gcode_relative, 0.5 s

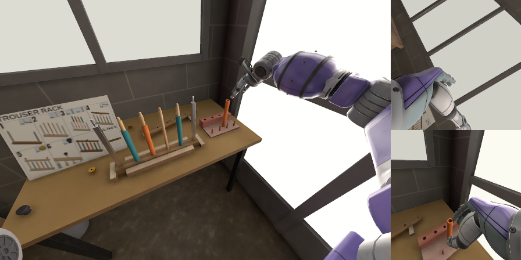R 624 -486 274, 36 29 -89, 62 -78 0, 40, tips 15 20 124, 24 74 126, 6 74 126, -10 41 66. L 563 216 589, 75 -65 9, -65 -76 0, 96, tips 15 12 123, 21 -106 124, 4 -106 125, -13 -107 122. Base. Head -27 40. Camera 164 -38 557, 68 -34 -65, -45 -89 0

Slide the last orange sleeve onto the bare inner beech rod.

T1 G91 G1 X34.3 Y-50.1 Z-66.2 A0.5 B-0.2 C1.3 S39.7
